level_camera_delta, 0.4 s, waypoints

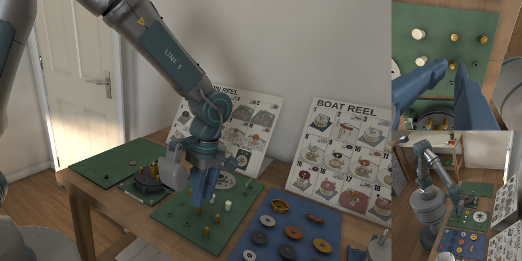R 32 377 471, -3 100 -3, -71 -4 -70, 18. Base. Camera 431, 3 37 93, 100 -7 0

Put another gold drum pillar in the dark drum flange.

R501527501500500500500 B500500500
